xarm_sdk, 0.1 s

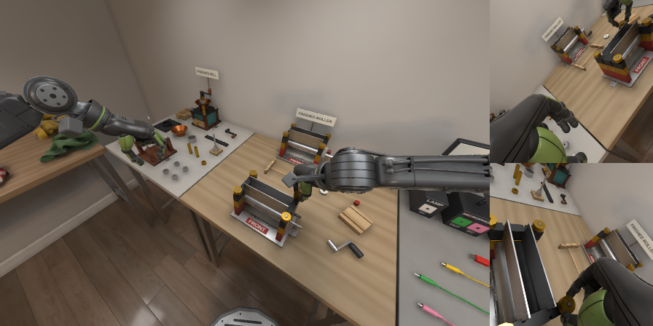R 430 -127 142, 1 0 -100, 98 20 1, 9, tips 11 29 124, 15 62 125, 7 45 63, -10 43 56, -22 42 51. L 453 307 232, -1 -1 -100, -64 77 0, 36, tips 15 -21 124, 23 -72 125, 6 -72 125, -10 -41 66, -21 -39 59. Base. Camera 106 8 548, 74 6 -67, 8 -100 0
right.set_servo_cartesian([430.1, -127.1, 142.2, 179.4, 0.1, 101.7])
right.set_gripper_position(84)
right.move_thumb(10.7, 28.9, 123.7)
right.move_index(15.4, 61.9, 124.8)
right.move_middle(6.6, 44.7, 62.7)
right.move_ring(-9.9, 42.6, 55.5)
right.move_little(-21.9, 42.1, 50.6)
left.set_servo_cartesian([453.2, 307.5, 231.9, 180.0, -0.5, -140.1])
left.set_gripper_position(321)
left.move_thumb(15.2, -21.0, 123.9)
left.move_index(23.2, -72.2, 125.3)
left.move_middle(5.7, -72.3, 124.7)
left.move_ring(-9.8, -40.6, 65.8)
left.move_little(-21.5, -38.9, 59.3)
base.move(0.0, 0.0, 0.0)

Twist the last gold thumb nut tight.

right.set_servo_cartesian([429.2, -126.8, 142.2, 179.5, 0.2, 99.2])
right.set_gripper_position(0)
right.move_thumb(24.3, 51.4, 116.3)
right.move_index(18.4, 43.9, 117.8)
right.move_middle(6.5, 44.3, 63.1)
right.move_ring(-10.0, 42.8, 55.4)
right.move_little(-21.3, 41.6, 50.9)
left.set_servo_cartesian([453.5, 307.6, 231.5, 180.0, -0.5, -140.1])
left.move_thumb(14.9, -20.5, 124.0)
left.move_index(22.9, -72.9, 124.8)
left.move_middle(5.7, -72.2, 124.7)
left.move_ring(-10.0, -40.4, 65.0)
left.move_little(-20.7, -39.0, 59.4)
base.move(0.0, -0.1, 0.0)
